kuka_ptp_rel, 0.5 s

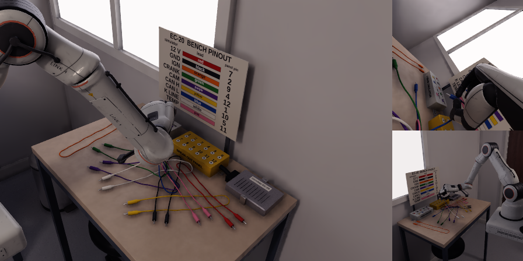R joints 25 37 111 -55 -78 31, 707 -30 134, 64 26 -72, 36 73 58, 0, tips 25 52 155, 26 78 157, 9 62 100, -14 58 88, -31 57 80. Torso joints 582. Base. Camera 54 -709 778, 64 52 -57, 66 -75 6

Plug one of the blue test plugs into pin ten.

PTP_REL {A1 5.52, A2 10.74, A3 -18.06, A4 -8.88, A5 -18.26, A6 -9.08}
SET_thumb({thumb_x 0.4, thumb_y 2.2, thumb_z -1.3})
SET_index({index_x 1.0, index_y -2.1, index_z -1.2})
SET_middle({middle_x 0.1, middle_y 0.1, middle_z -1.0})
SET_ring({ring_x -0.6, ring_y -0.1, ring_z -2.1})
SET_little({little_x 0.7, little_y -0.2, little_z -0.9})
